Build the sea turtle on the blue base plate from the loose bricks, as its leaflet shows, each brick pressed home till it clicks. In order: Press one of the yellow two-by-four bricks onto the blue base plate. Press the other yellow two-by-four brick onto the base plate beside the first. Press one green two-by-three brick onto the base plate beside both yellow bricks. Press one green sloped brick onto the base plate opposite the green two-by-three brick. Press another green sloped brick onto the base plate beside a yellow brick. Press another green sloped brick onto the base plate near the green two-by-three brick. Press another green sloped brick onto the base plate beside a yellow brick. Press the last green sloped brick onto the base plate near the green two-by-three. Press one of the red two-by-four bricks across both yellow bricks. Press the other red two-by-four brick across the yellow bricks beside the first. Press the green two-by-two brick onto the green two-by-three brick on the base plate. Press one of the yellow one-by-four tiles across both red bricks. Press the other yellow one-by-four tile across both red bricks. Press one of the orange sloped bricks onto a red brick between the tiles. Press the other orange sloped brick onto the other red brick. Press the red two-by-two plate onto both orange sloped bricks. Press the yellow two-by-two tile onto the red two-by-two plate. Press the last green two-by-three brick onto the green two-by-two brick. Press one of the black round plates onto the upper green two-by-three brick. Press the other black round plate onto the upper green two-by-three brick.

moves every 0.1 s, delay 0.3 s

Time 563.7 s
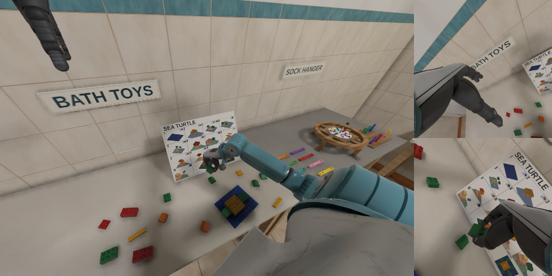C537 R503632361500600499424500565015t515526624i515567625m507544563e576596305 L437508316500600500563500423096t515512623i521394624m504394625e416503248

B471461501
B475466501
B479471500
B483477500
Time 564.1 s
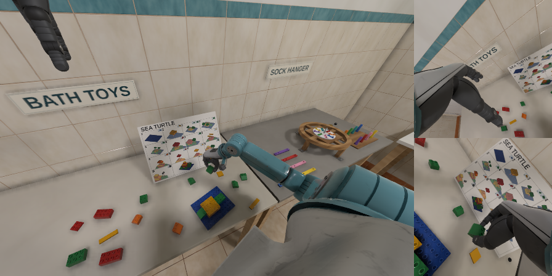C537 R503632361500600499424500565015t515526624i515567625m507544563e577596305 L437508316500600500563500423096t515512623i521394624m504394625e417503248

B488484500
B493490500
hold
hold
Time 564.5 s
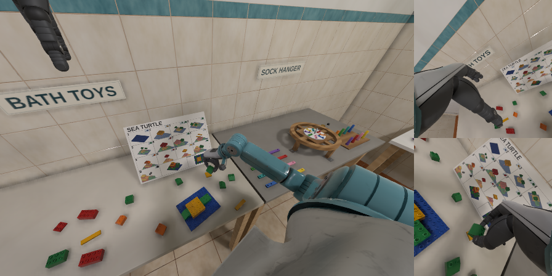C537 R503632361500600499424500565015t515526624i515567625m507544563e578596305 L437508316500600500563500423096t515512623i521394624m504394625e418503248

hold
hold
hold
hold
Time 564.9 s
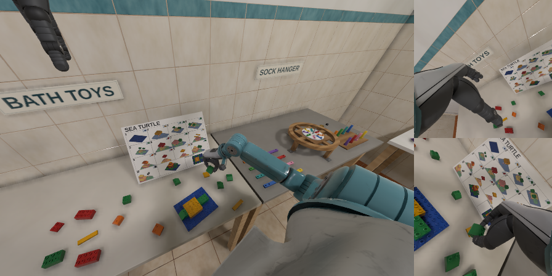C537 R503632361500600499424501565015t515526624i515567625m507544563e580596305 L437508316500600500563500423096t515512623i521394624m504394625e420503248

hold
R499500499500499500500t502514497
R497501492500494500500
R494502482500488500500
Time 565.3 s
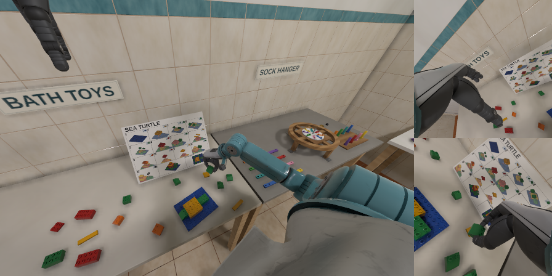C537 R503632361500600499424501565015t515526624i515567625m507544563e580596305 L437508316500600500563500423096t515512623i521394624m504394625e420503248

R489503470500479500500
R485504460500470500500
R484505455500466500500
R483506454500465500500
